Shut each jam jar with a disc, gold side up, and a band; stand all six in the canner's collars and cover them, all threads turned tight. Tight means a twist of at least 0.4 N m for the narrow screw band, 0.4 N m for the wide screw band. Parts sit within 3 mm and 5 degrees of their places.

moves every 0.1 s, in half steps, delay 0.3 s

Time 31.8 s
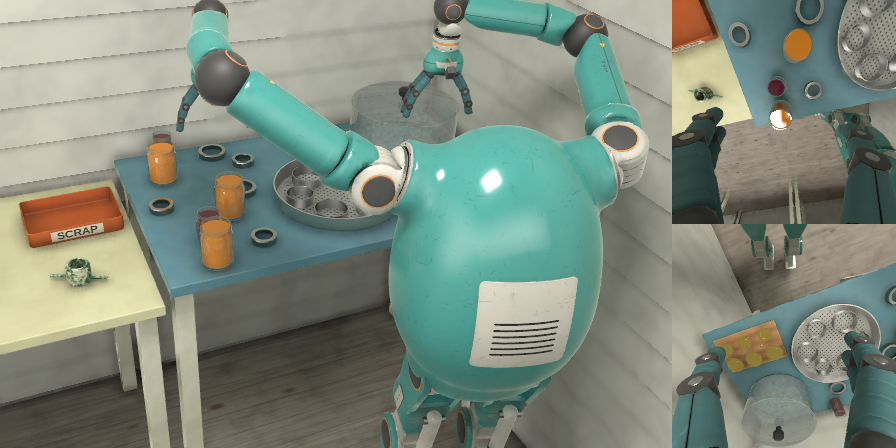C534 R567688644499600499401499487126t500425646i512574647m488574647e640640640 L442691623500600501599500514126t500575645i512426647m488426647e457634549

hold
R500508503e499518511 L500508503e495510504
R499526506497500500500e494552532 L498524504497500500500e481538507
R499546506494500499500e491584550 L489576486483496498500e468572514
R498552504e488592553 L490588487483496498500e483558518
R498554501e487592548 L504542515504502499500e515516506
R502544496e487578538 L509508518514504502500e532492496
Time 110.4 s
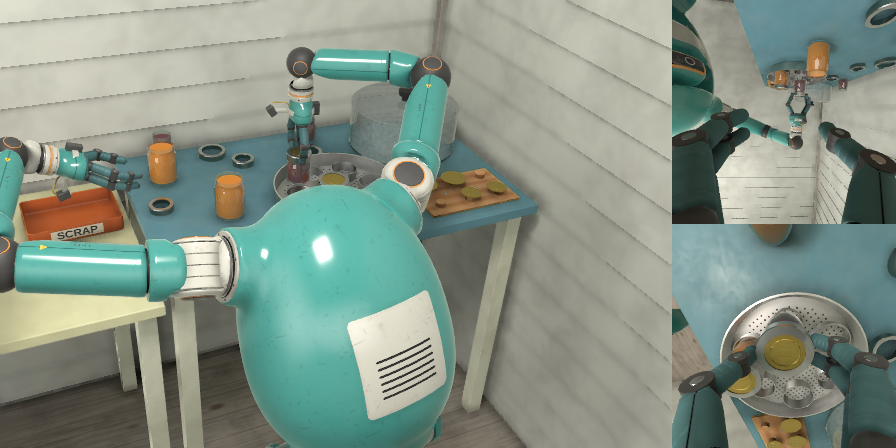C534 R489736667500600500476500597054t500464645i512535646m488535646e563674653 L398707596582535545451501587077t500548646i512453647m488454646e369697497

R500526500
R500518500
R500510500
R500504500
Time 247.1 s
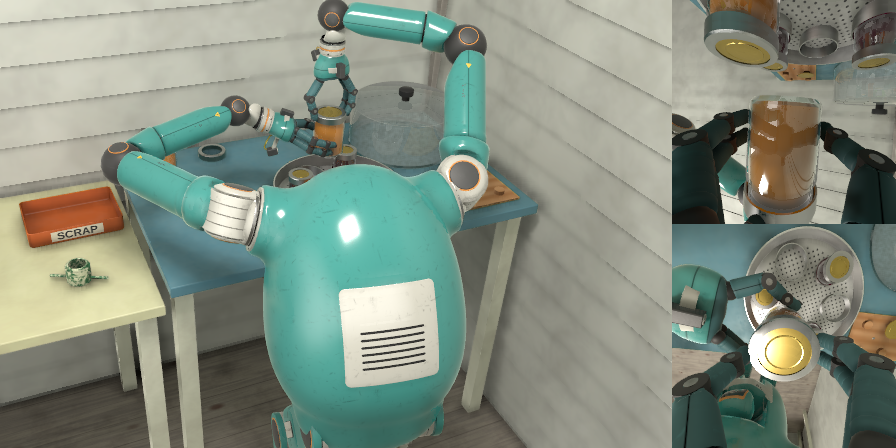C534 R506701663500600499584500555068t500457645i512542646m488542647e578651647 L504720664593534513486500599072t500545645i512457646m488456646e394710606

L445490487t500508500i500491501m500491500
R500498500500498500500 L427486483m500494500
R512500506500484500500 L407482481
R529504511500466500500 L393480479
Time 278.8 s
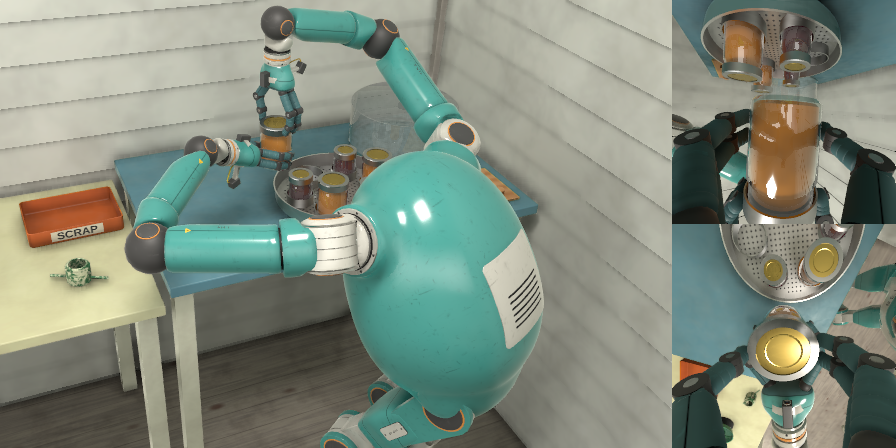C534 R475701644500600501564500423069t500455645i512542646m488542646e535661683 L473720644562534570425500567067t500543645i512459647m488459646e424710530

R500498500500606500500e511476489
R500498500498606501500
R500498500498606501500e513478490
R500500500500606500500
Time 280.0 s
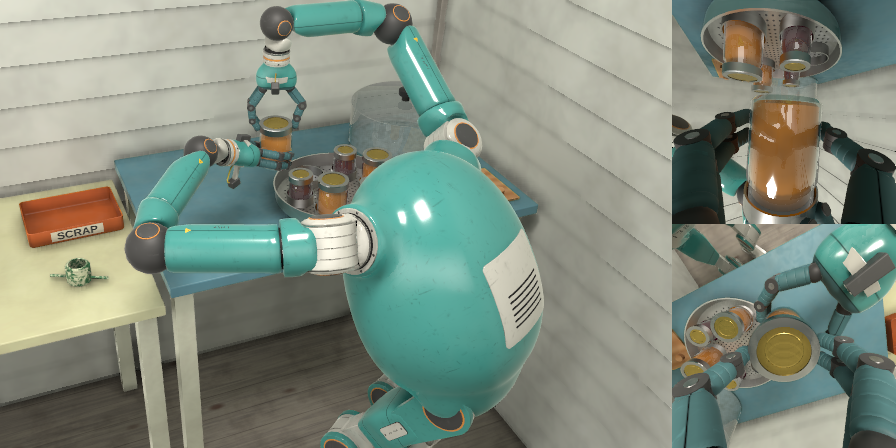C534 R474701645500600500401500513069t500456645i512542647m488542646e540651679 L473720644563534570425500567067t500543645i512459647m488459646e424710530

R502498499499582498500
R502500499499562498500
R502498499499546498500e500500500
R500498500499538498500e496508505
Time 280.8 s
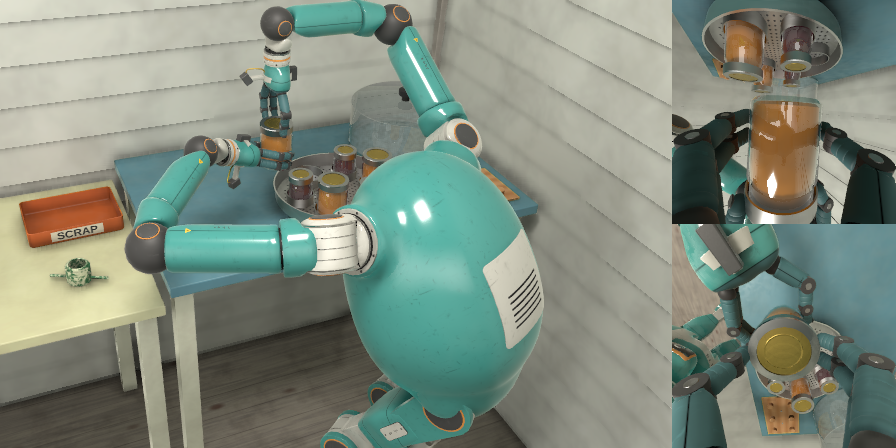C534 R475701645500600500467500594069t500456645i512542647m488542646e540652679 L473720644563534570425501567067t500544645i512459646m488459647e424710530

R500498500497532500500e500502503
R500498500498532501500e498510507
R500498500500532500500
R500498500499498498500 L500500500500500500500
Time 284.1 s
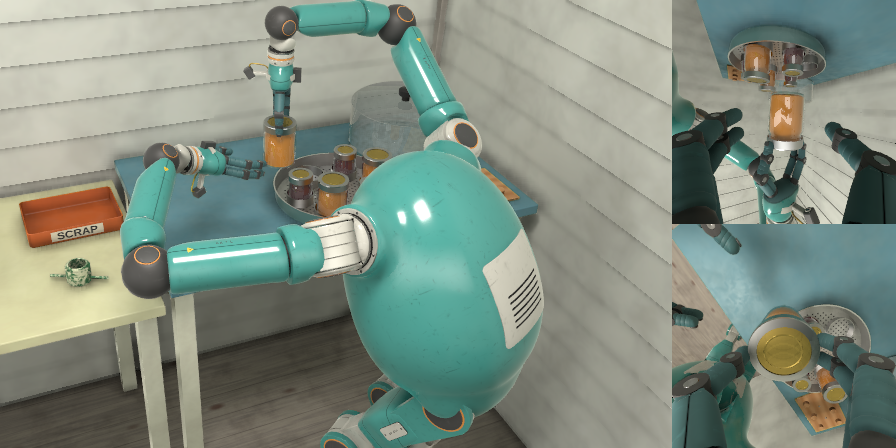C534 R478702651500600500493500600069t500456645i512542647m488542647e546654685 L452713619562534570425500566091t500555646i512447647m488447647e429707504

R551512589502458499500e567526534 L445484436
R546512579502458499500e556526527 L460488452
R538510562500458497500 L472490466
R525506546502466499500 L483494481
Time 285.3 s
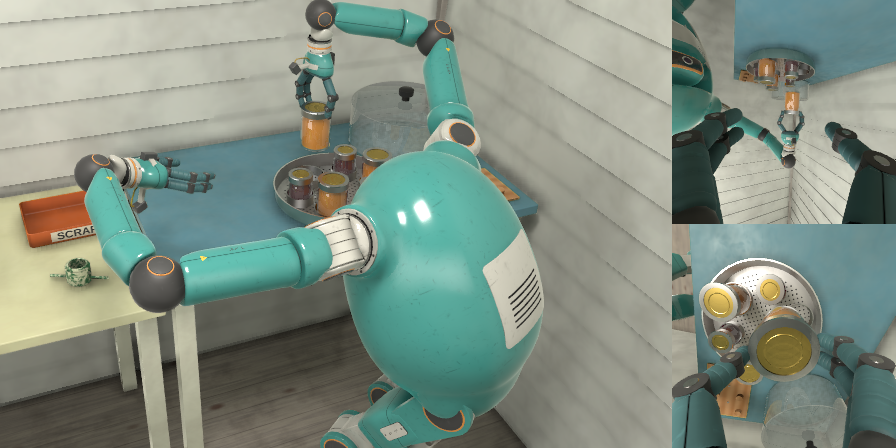C534 R498708683500600500436500577069t500456645i512542647m488542647e569666698 L431707595563534570426500567091t500555646i512447647m488447647e435701492

R494530515
R492550526501498502500
R489566534
R488582537e501524512
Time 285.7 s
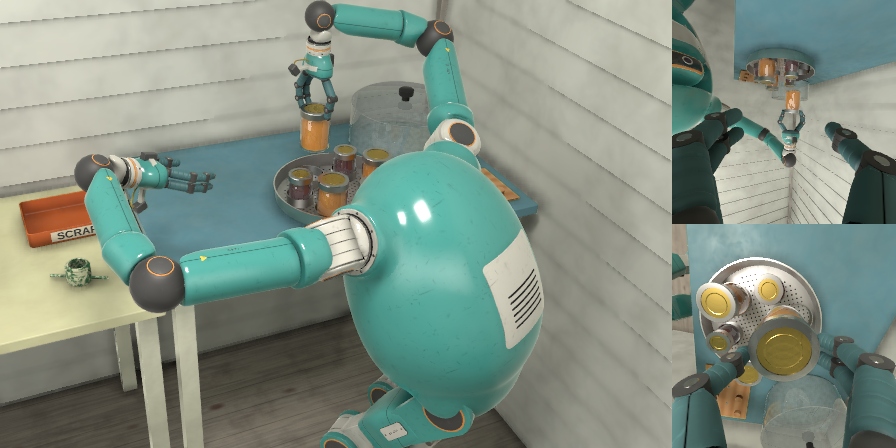C534 R497711685500600500436500577069t500456645i512542647m488542647e569667699 L431707595563534570426500567091t500555646i512447647m488447647e435701492

R489590534
R493578521
R498560507
R500540500
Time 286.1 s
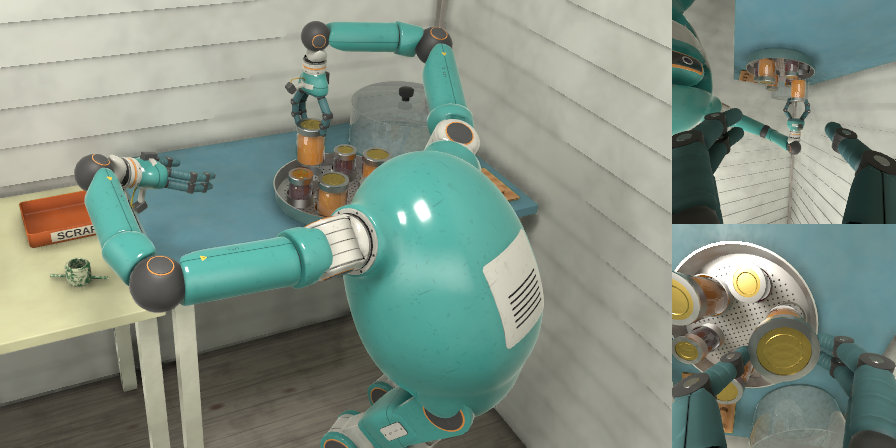C534 R495729693499600501435499576069t500456645i512542647m488542647e569673702 L431707595563534570426500567091t500555646i512447647m488447647e435701492

R500528497
R500516500
R500510500
hold
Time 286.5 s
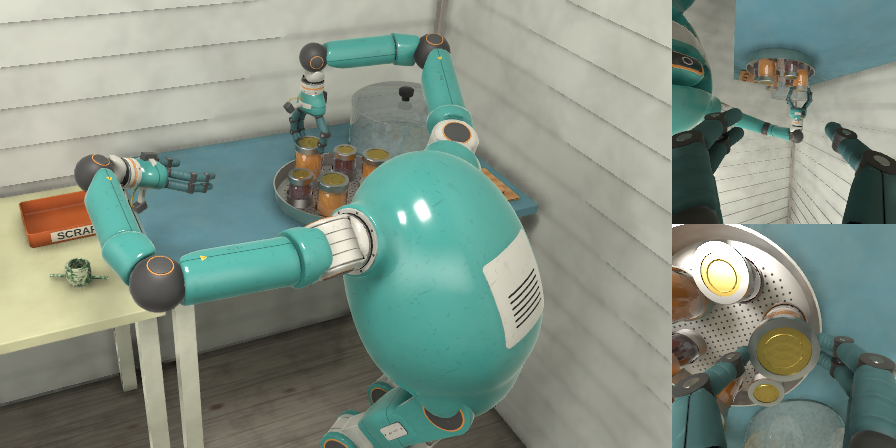C534 R495739693499600501435499576069t500456645i512542647m488542647e569677703 L431707595563534570426500567091t500555646i512447647m488447647e435701492

hold
R500500500t500528494i500476496m500476496
Rt500510499i500492499m500492499
R502498499t500499500i500501500m500501500
R502494499t500498500i500502500m500502500
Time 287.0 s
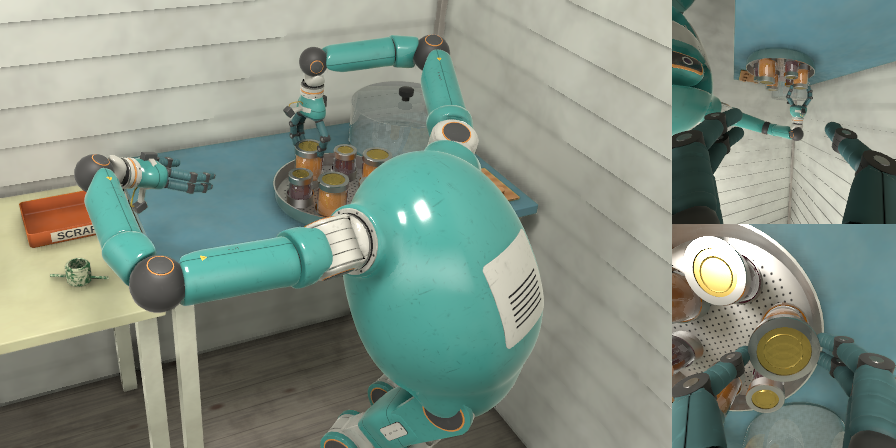C534 R495741693499600501435499576070t500455645i512543647m488542647e569677703 L431707595563534570426500567091t500555646i512447647m488447647e435701492

R500480500t500497500i500503500m500503500
R501462502t500497500i500504500m500504500
R517448515500502500500t500493500i500507500m500508500
R534442531500506500500t500494500
R558448556500508500500m500504500e560490496
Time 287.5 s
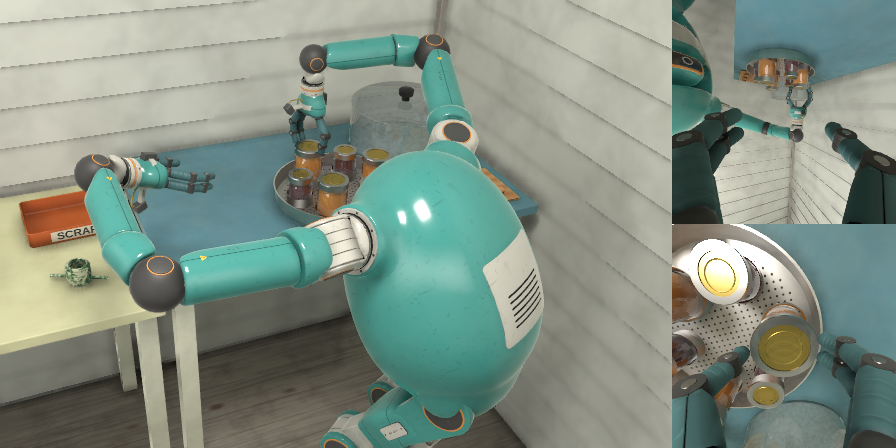C534 R495737693499600501435499576077t500452645i512546647m488546647e569676703 L431707595563534570426500567091t500555646i512447647m488447647e435701492

R578460574500508500500e576500497
R588470584500510500500t500500501e580508496
R590476587499510498500
R590482587499510498500 L500502500
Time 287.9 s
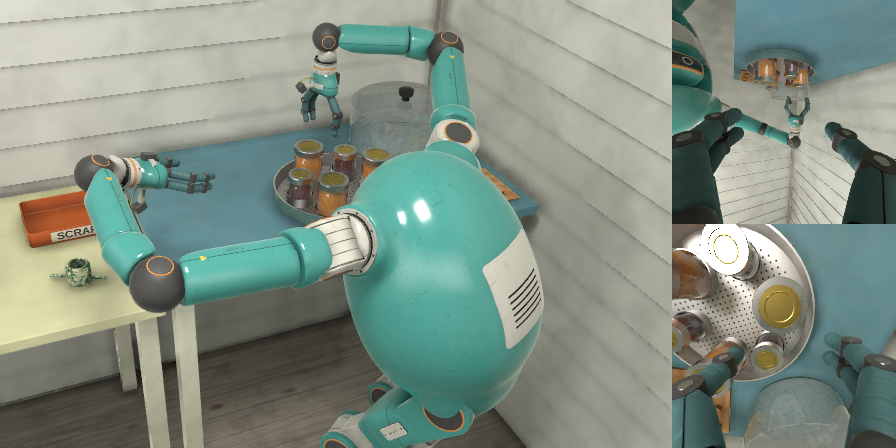C534 R507725705499600501439499580088t500447645i512552647m488552647e582675702 L431707595563534570426500567091t500555646i512447647m488447647e435701492

R590484587500510500500
R590484587502510499500
R591484589500510497500
R589484585499510498500
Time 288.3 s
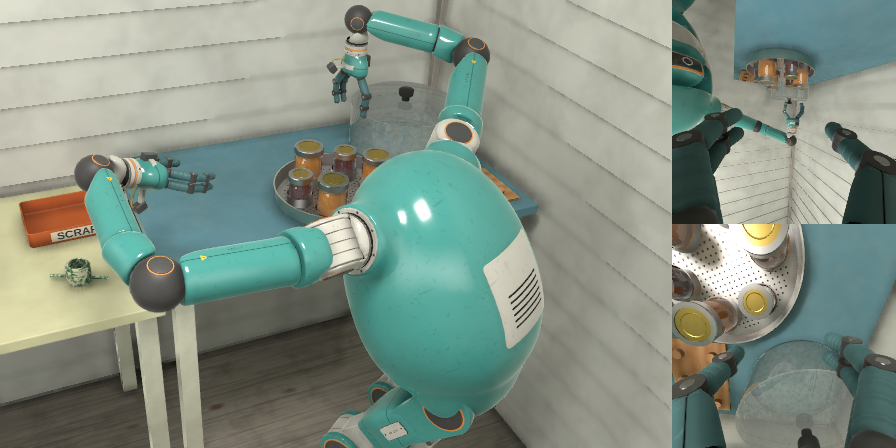C534 R527721724498600500446499584088t500447646i512552647m488552647e597678701 L431707595563534570426500567091t500555646i512447647m488447647e435701492

R586486582502510499500
R575488571502510499500
R560488558502508499500
R543492543502506499500
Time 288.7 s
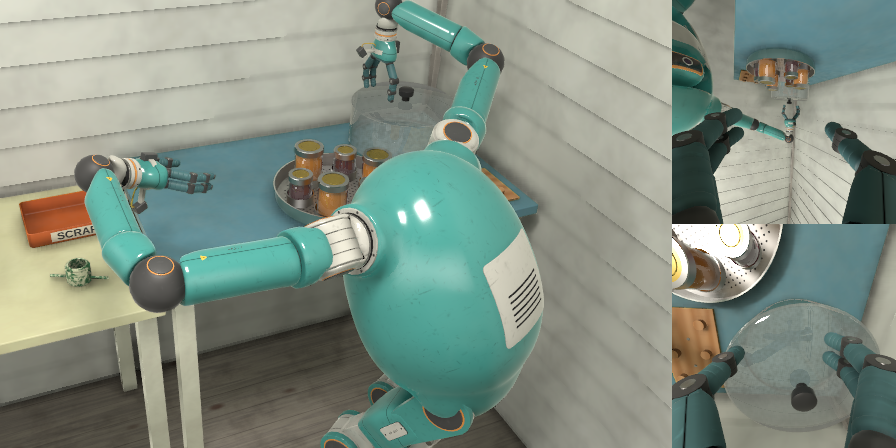C534 R547717743499600500453500588088t500447646i512552647m488552647e604680699 L431707595563534570426500567091t500555646i512447647m488447647e435701492

R528494529502506499500
R514496515
hold
R500500500
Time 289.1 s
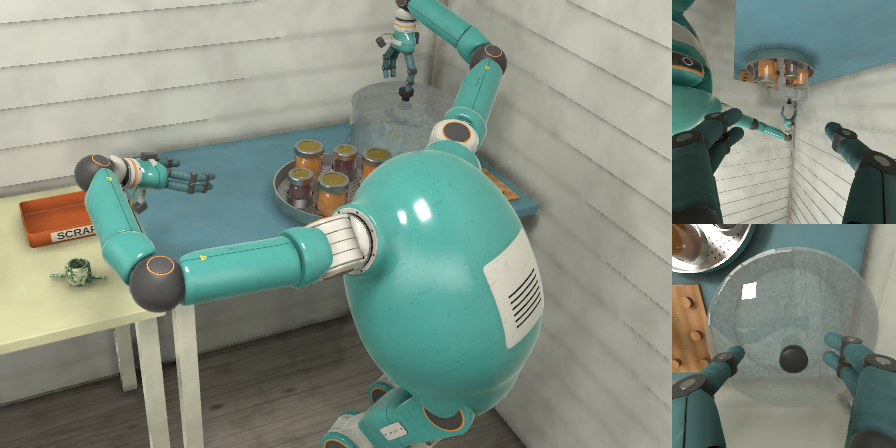C534 R558715752500600500458500591088t500447646i512552647m488552647e604680699 L431707595563534570426500567091t500555646i512447647m488447647e435701492

hold
R501502502t500504500i500496500m500496500
R511506511t500512500i500488500m500488500
R522512521i500488500m500488500
R524528522t500508500i500490500m500490500
R521542517t500505500
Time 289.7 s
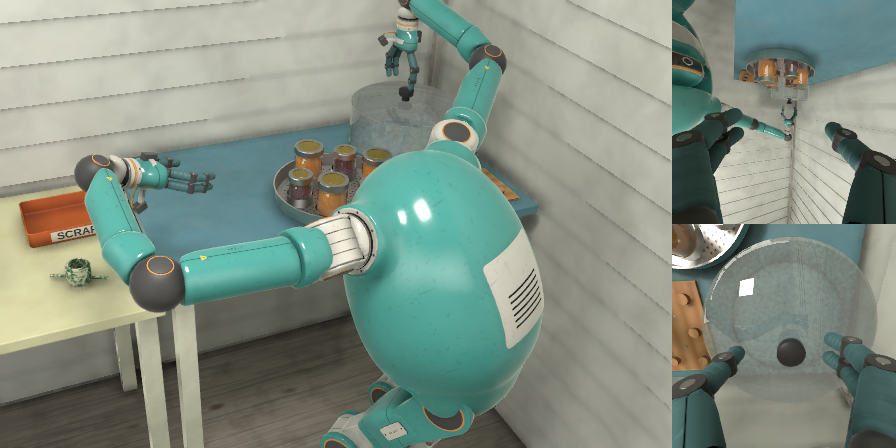C534 R559715753500600501458499591084t500449646i512550647m488550647e604681699 L431707595563534570426500567091t500555646i512447647m488447647e435701492

R510540510t500504500i500497500
R502532503t500503499i500493499m500493499
R500522500i500499500m500499500
R500512500
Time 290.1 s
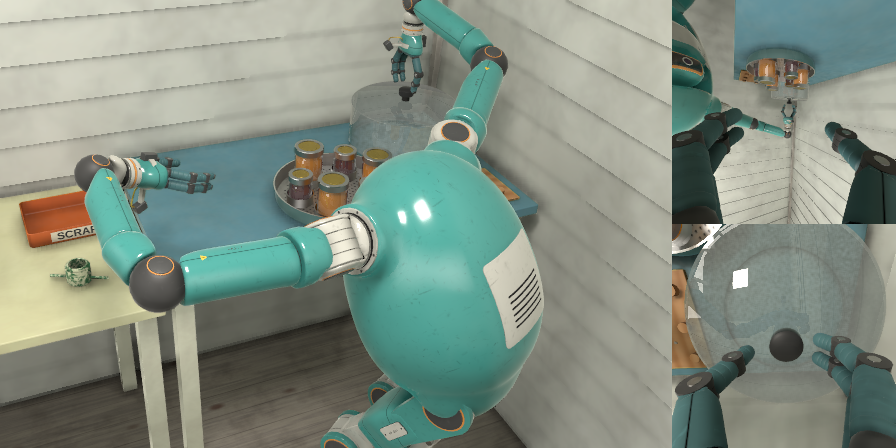C534 R564722757500600500458500591062t500459646i512539647m488538647e606682698 L431707595563534570426500567091t500555646i512447647m488447647e435701492

R500506500498500501500
hold
hold
hold
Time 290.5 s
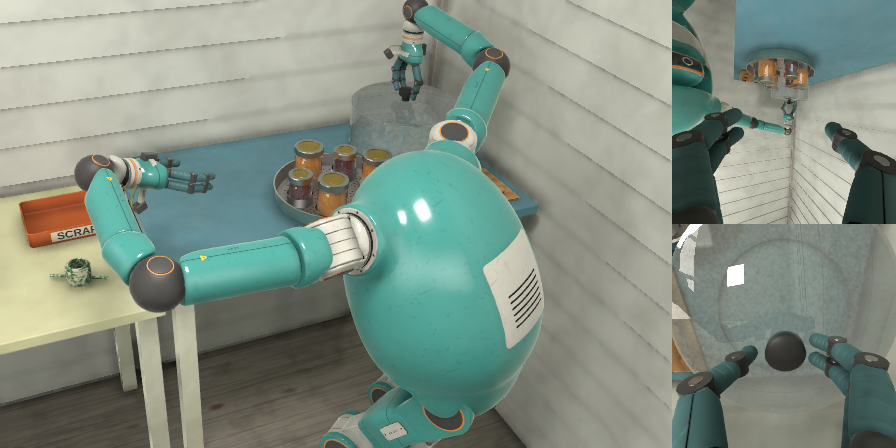C534 R564726758500600501458500591057t500462645i512536647m488536647e607682698 L431707595563534570426500567091t500555646i512447647m488447647e435701492

Rt500508500i500492500m500492500
Rt500512500i500488500m500488500
Rt500512500i500488500m500488500
Rm500493500
R500498500t500505499i500495499m500495499
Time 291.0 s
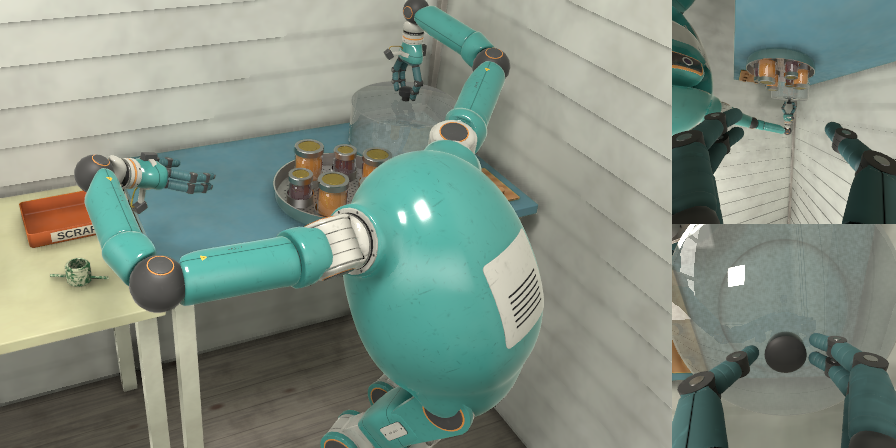C534 R564726758500600500458500591046t500468645i512531647m488531647e607682698 L431707595563534570426500567091t500555646i512447647m488447647e435701492

Rt500515495i500488496m500487496
R500500500t500525490i500481493m500480493
Ri500481493
Rt500526489i500479493m500479493
Rt500526490
hold
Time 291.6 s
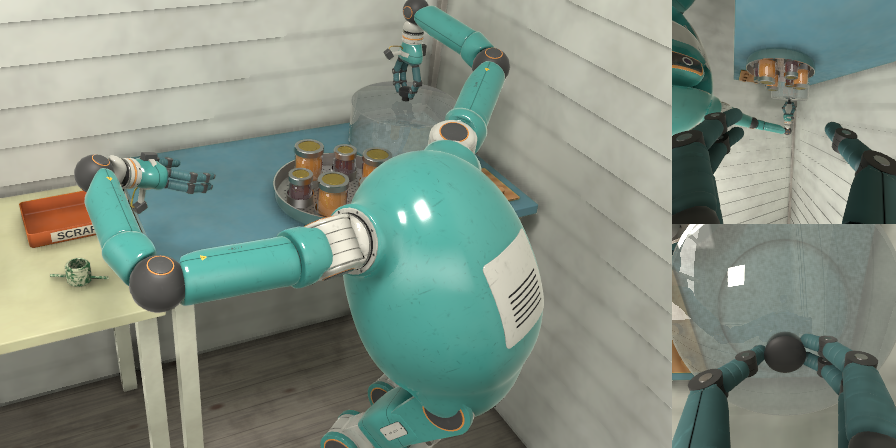C534 R564726758500600500458500591035t500474645i512525646m488526646e607682698 L431707595563534570426500567091t500555646i512447647m488447647e435701492

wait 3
R500496500
hold
hold
R500490500 L502494499
R500474500e500484500 L502476499501500502500e500496500
R499452498501500502500e502468499 L502458499e500486503
R500440497e502462499 L502446496501500502500e501478504
R500438497501500502500e498464501 L502448496e502476506
R500442497e498464501 L499454498e503472508
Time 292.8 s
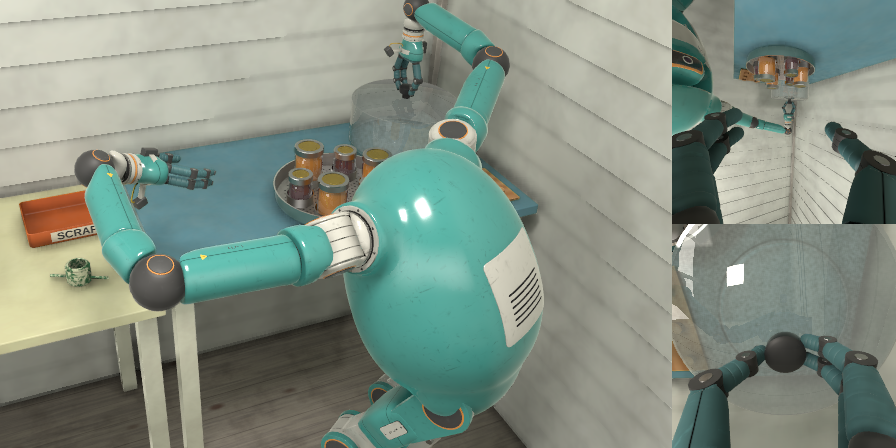C534 R564721758499600500458499591035t500474645i512526646m488526646e607679698 L432701595562534570426499567091t500555646i512447647m488447647e435699493

R499450498e497464500 L500460500e505470506
R497462500e494474502 L498470501e506476508
R497480500500498497500e492484503 L496488501499500498500e507484509
R498500501499500496500e494502505 L496504501e505498506
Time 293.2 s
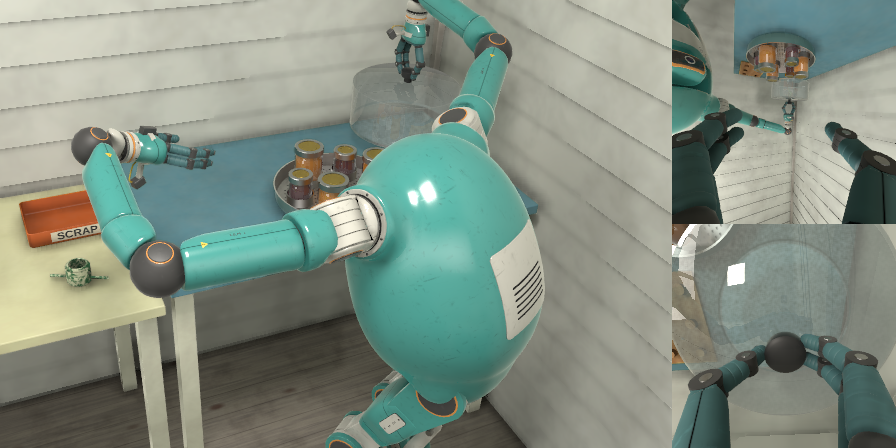C534 R564710758498600501458499591035t500474645i512526646m488526646e606671698 L432690595562534570426499567091t500555646i512447647m488447647e436693494

L498510501499500498500e501506504
hold
hold
L500496497
